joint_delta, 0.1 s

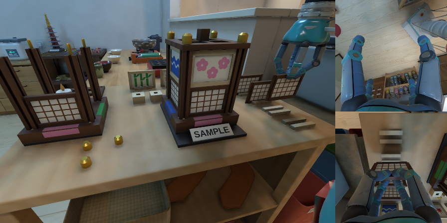R joints 72 128 -96 122 101 -63 -13, 233 -568 116, 0 0 -100, 95 31 0, 10, tips 0 -11 123, 11 0 122, 0 13 123, -14 0 122. L joints 113 99 -83 118 -60 102 -46, 337 381 333, 0 0 -100, 0 -100 0, 126, tips 0 73 123, 73 0 123, 0 -73 123, -73 0 123. Torso joints 393. Base. Head -41 30. Camera 146 -59 229, 66 -57 -50, -65 -76 0

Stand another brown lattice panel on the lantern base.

R523536577495551404480490t500520488i475500482m500471480r527500482
